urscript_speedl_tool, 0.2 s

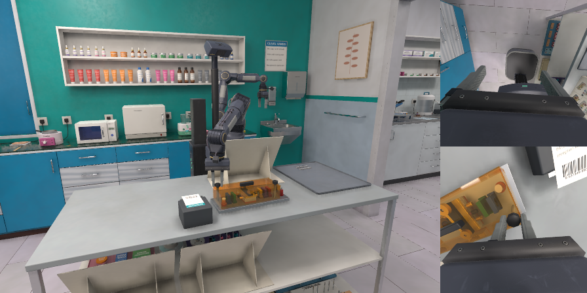R -18 435 1067, -1 100 0, -100 -1 -2, 27. L 354 152 2062, 0 100 0, 27 0 -96, 110. Base. Camera 537, 0 23 97, 100 1 0

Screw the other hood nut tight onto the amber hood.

speedl(in_tool([0.000, -0.002, 0.001, 0.00, -0.01, 1.46]), a=5) # right
rq_move(215) # right
speedl(in_tool([0.000, 0.000, 0.000, 0.00, 0.00, 0.00]), a=5) # left
rq_move(0) # left
set_base([0.000, 0.000, 0.00])
